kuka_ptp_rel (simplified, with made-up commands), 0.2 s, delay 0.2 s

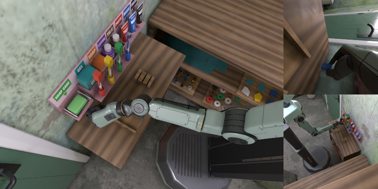R joints 12 6 71 45 -26 -117, 689 -81 794, 64 -45 -61, 58 82 0, 3, tips 20 41 148, 21 75 150, 8 52 83, -13 49 74. Torso joints 745. Camera 504 155 1654, -3 -37 -93, -99 -11 7

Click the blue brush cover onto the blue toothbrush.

PTP_REL {A1 1.21, A2 -5.74, A3 10.23, A4 -2.85, A5 -3.84, A6 3.28}
GRIP(0.0)
SET_thumb({thumb_x -0.5, thumb_y 0.1, thumb_z 1.0})
SET_middle({middle_x 0.1, middle_y 0.1, middle_z -3.2})
SET_ring({ring_x 0.0, ring_y 0.9, ring_z -2.4})
